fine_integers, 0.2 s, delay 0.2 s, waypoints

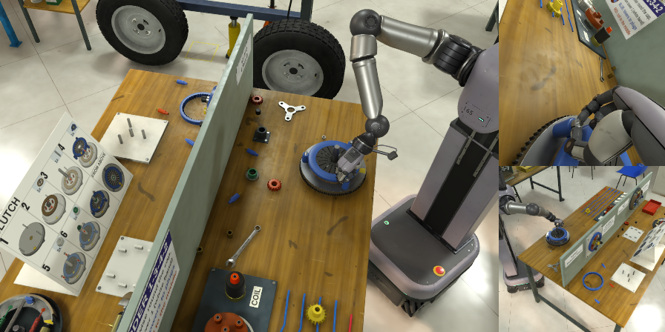R 463 -145 76, 4 0 -100, 100 -1 4, 3, tips 14 26 90, 16 47 91, 5 36 59, -8 34 53. Base. Camera 1230 388 1244, -37 -51 -78, -80 60 0
46331,-14466,7550,22178,21876,511,318,1393,2602,8985,1585,4722,9057,510,3637,5920,-811,3403,5270,0,0,0

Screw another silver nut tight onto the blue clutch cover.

45964,-14561,7606,29985,7713,215,0,1557,3413,8700,1669,4235,8807,509,3637,5649,-811,3407,5001,-15,-16,-1
